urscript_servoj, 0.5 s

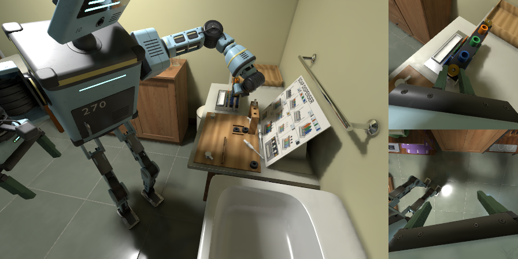R joints 123 70 -69 134 -73 98 -162, 362 -275 296, 10 12 -99, 75 -66 -1, 110. L joints -28 114 20 84 91 -98 -24, 332 642 132, -62 37 -69, 53 85 -2, 25. Torso joints 396. Base. Camera 823 -210 657, -54 54 -64, 72 70 -1
servoj([2.1486, 1.2262, -1.2073, 2.3370, -1.2657, 1.7152, -2.8338]) # right
rq_move(0) # right
servoj([-0.4835, 1.9926, 0.3544, 1.4632, 1.5879, -1.7143, -0.4263]) # left
rq_move(196) # left
set_torso([0.396])
set_base([0.000, 0.000, 0.0000])

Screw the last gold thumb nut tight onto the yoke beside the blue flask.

servoj([2.1486, 1.2271, -1.2071, 2.3370, -1.2655, 1.7151, -2.8346]) # right
servoj([-0.4574, 1.9799, 0.3477, 1.4889, 1.5704, -1.7167, -0.4143]) # left
rq_move(202) # left
set_base([0.000, 0.000, -0.0003])
